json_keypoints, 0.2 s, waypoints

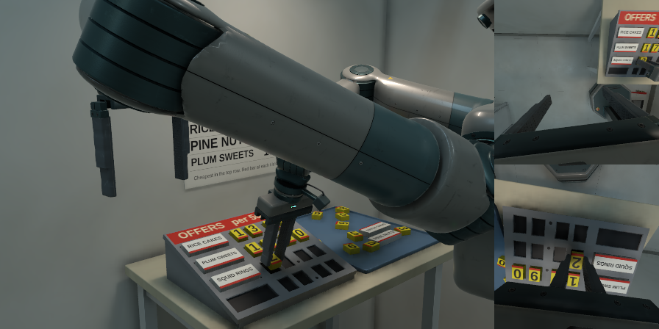R 535 66 82, 31 -6 -95, 16 99 -1, 29. L 500 418 335, 0 0 -100, 0 -100 0, 128. Base. Camera -121 850 510, 67 -72 -20, -73 -68 -2
{"right": {"points": [497.9, 72.5, 195.7, 530.7, 41.4, 81.9, 538.6, 89.7, 81.5]}, "left": {"points": [500.3, 418.1, 455.4, 500.1, 343.9, 335.5, 500.1, 491.9, 335.3]}, "base": [0.0, 0.0, 0.000]}

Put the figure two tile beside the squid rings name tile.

{"right": {"points": [497.4, 72.1, 193.5, 530.7, 43.8, 79.7, 537.7, 86.3, 79.3]}, "left": {"points": [500.4, 417.8, 455.4, 500.3, 343.7, 335.5, 500.2, 491.7, 335.4]}, "base": [0.0, 0.1, 0.000]}
